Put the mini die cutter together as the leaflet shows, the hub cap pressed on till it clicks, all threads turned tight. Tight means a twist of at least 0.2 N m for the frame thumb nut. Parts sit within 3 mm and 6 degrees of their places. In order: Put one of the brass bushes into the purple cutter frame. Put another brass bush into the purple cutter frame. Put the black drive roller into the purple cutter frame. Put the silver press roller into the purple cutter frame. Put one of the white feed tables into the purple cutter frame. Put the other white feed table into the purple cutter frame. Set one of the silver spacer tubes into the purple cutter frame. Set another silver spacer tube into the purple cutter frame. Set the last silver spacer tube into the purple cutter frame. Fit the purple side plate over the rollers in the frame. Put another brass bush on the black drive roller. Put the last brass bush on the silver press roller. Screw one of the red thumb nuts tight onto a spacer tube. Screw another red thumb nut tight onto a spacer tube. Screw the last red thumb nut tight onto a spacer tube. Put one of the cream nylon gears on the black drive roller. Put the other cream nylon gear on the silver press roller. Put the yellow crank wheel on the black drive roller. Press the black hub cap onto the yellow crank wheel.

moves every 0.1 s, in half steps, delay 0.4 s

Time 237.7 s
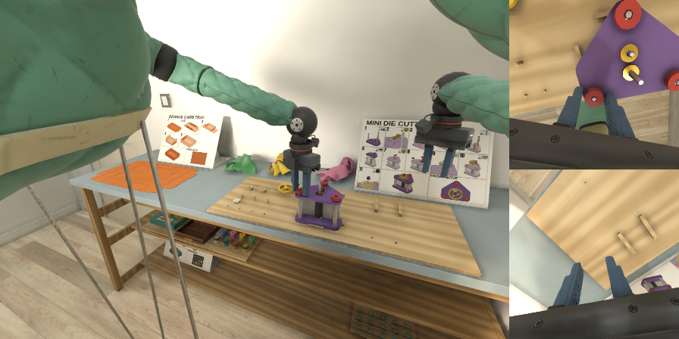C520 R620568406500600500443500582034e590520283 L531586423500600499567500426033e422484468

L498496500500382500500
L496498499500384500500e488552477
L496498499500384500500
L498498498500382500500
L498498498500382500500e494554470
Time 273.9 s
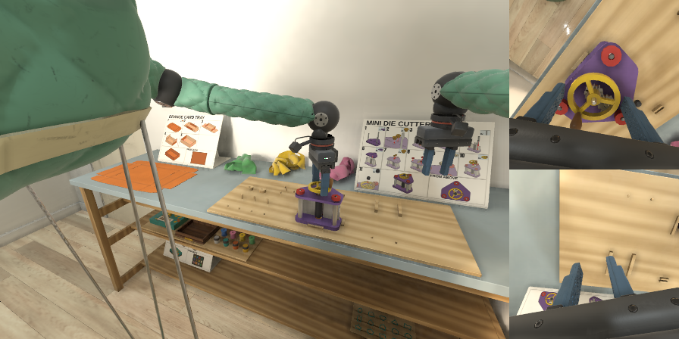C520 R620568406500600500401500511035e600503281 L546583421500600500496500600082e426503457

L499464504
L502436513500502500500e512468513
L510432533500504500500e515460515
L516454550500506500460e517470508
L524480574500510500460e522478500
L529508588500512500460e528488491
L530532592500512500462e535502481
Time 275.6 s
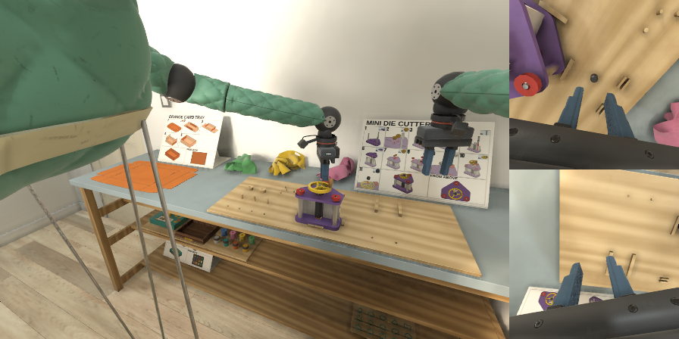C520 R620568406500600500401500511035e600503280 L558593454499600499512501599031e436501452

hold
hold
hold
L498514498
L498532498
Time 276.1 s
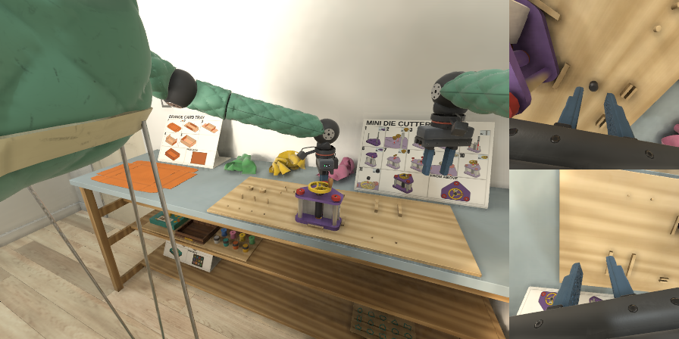C520 R620568406500600500401500511035e600503280 L558601454500600500511500599031e437504450

L496536497
L496530499
L496520499
L496512499
L498506500
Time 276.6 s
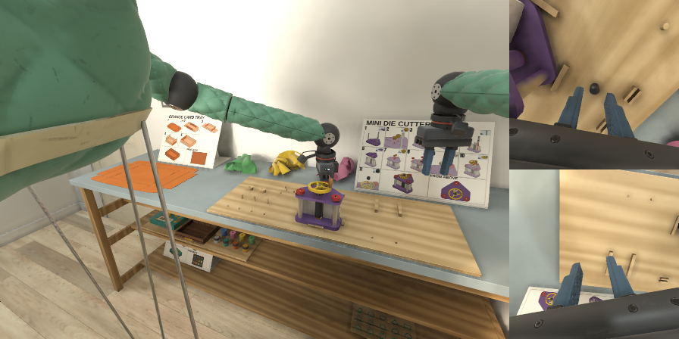C520 R620568406500600500401500511035e600503280 L558606454500600499511501599031e438506448

hold
hold
L496496497500500500469
hold
hold
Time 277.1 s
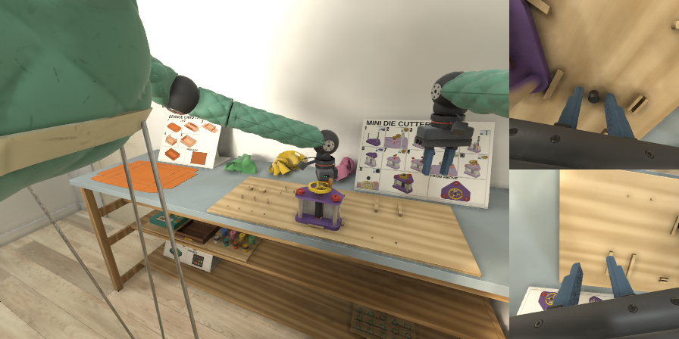C520 R620568406500600500401500511035e600503280 L558611454500600500511500599031e439508445

L498496500
hold
hold
hold
L496462497
L495428493e502472519
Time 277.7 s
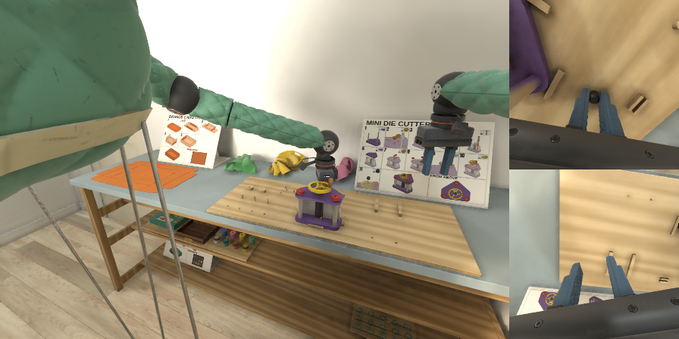C520 R620568406500600500401500511035e600503280 L558611454500600499511500599015e439509445

L489404482500498500500e494462529
L484398468500496500500e490462531
L482400458500494500500
L479406451500494502500
L473420433500492502500
L467434420498490502500e487488512
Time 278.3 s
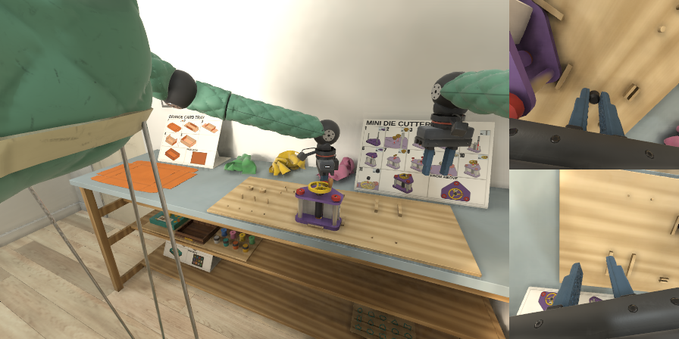C520 R620568406500600500401500511035e600503280 L557599452501600500511500599015e435503451

L465448413498490500500
L466456418500490500500
L472476429500492502500
L477492444498494502500
L486500471
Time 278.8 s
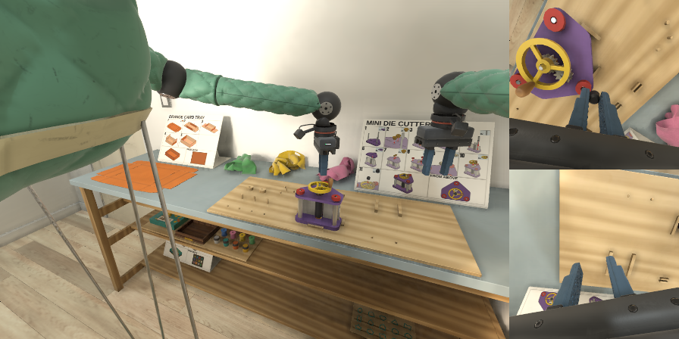C520 R620568406500600500401500511035e600503280 L552577437501600500504500600015e428496459

L492500488
hold
hold
L498510498
L498524498
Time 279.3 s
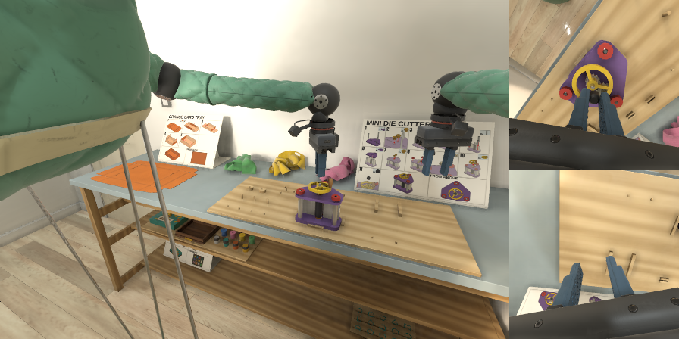C520 R620568406500600500401500511035e600503281 L545572421500600500498500600015e425498460

L498526498e515510487
L498518498
L496514497
L496512499
L496506499
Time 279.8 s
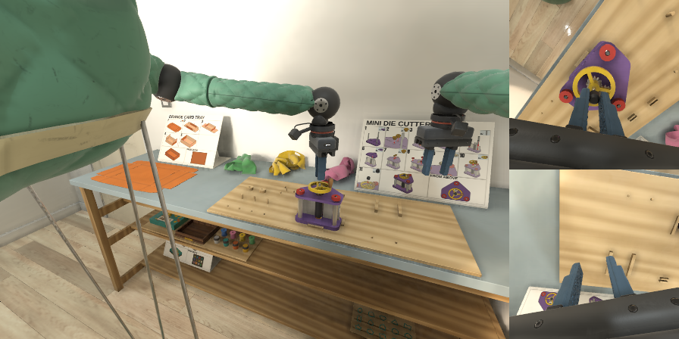C520 R620568406500600500401500511035e600503281 L545575421500600499498501600015e425500459

hold
hold
hold
L498502498
L498504498
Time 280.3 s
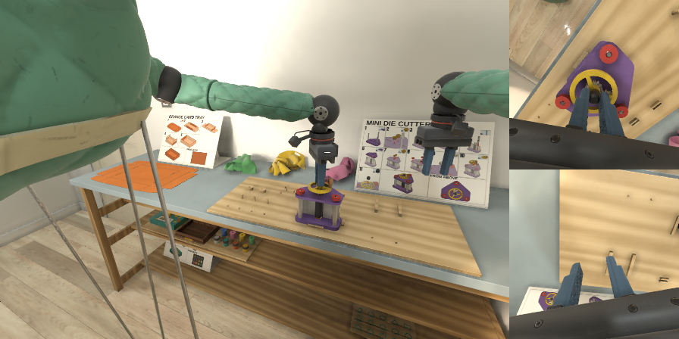C520 R620568406500600500401500511035e600503281 L545579421500600499498501600015e426501458

L496506499
L496508499
L496510499
L496510499
hold
hold
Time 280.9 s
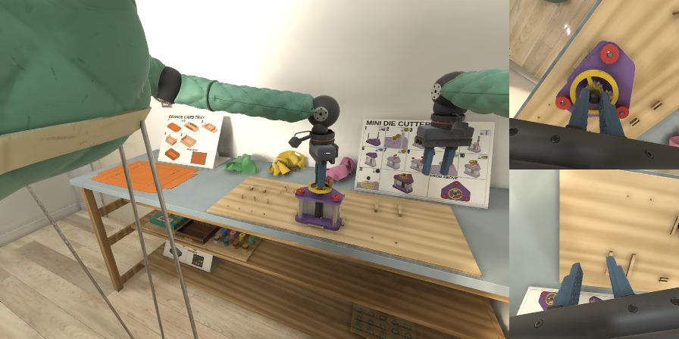C520 R620568406500600500401500511035e600503281 L546579421500600500498500600015e426501458

L496504497
L496498497
L496492499
L496488499
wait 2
L496496497
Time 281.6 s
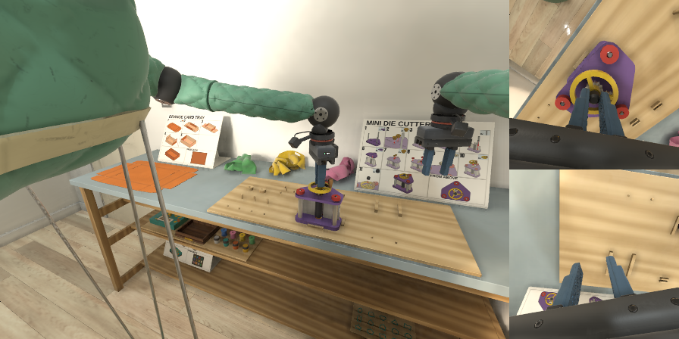C520 R620569406500600500401500511035e600504281 L546579421500600500498500600015e426501458

L496500497
hold
L498500498500500500510
L498498500500500500509
hold
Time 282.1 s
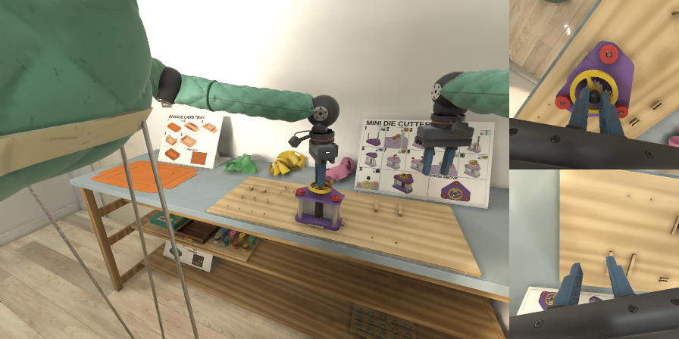C520 R620568406500600500401500511035e600503280 L545579421500600500498500600015e425501458

hold
hold
hold
L496482497
L496466499
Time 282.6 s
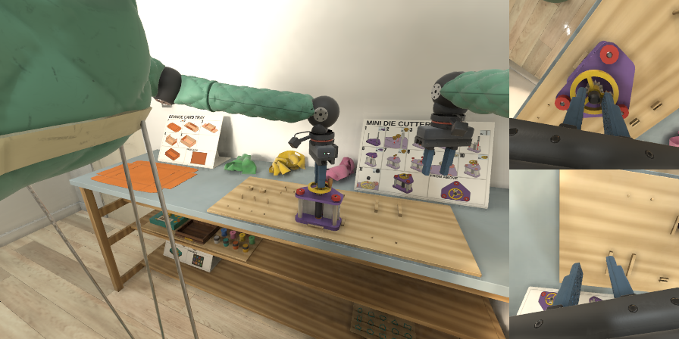C520 R620568406500600500401500511035e600503281 L545579421500600500498500600024e426501458

L489452502500496500500
L478448508500494500500e495476515
L455450521502486500500
L432458533502478500536
L416464540500474500500
L409462545498470500500
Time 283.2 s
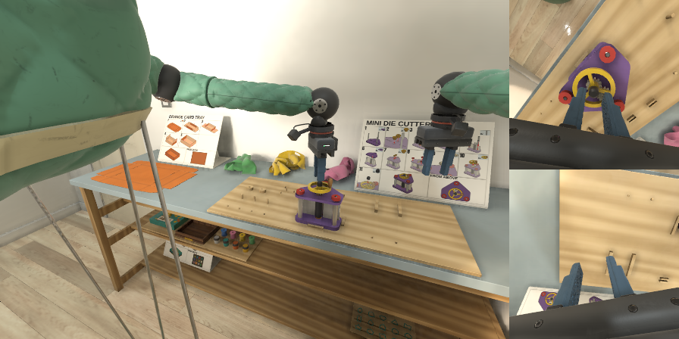C520 R620568406500600500401500511035e600503281 L544573421500600499496501600024e425500459

L407462544500470502500e419492528
L407464544500470502500e419486526
L414466542500472502500e422486523
L419466539500474500500e427488518
L433472529500478500500
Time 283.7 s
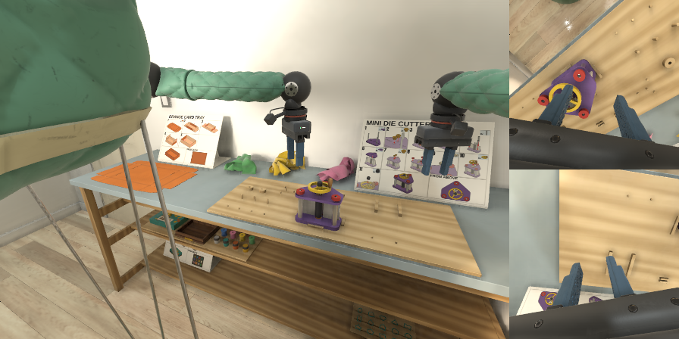C520 R620568406500600500401500511035e600503281 L525562431501600500474500597060e407496468

L453480521500486500500
L473488511500492502500
hold
L498498500
hold
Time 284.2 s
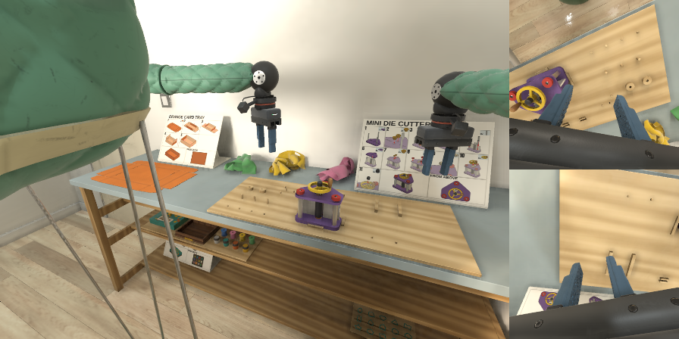C520 R620568406500600500401500511035e600503280 L505554441500600500453500588060e384492474

hold
hold
hold
hold
hold
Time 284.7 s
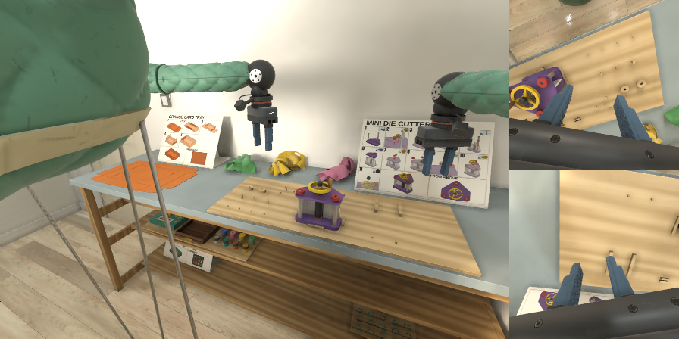C520 R620569406500600500401500511035e600503281 L504554442499600500451500587060e381492475

hold
hold
hold
hold
hold
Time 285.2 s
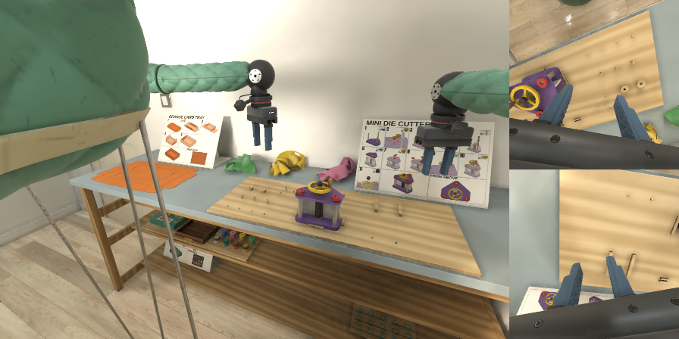C520 R620568406500600500401500511035e600503280 L503554442499600500451500587060e381492475

hold
hold
hold
hold
hold
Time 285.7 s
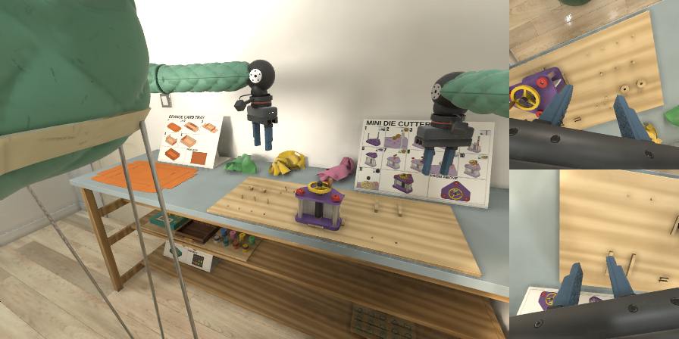C520 R620568406500600500401500511035e600503280 L503554442499600500451500587060e381492475

done
